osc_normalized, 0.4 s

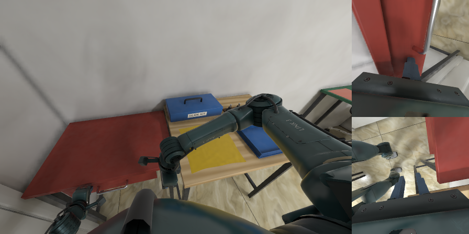R 312 -18 874, 0 16 -99, 100 -1 0, 30. L 410 345 731, 78 14 -61, -63 19 -76, 0. Base. Camera 110 -19 1380, 74 -17 -65, -22 -98 0

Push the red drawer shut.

[0.000, 0.000, 0.000, 0.000, 0.000, 0.000, 0.46, 0.020, -0.002, 0.000, -0.003, -0.012, 0.006, 1.00, 0.000, 0.000, 0.000]
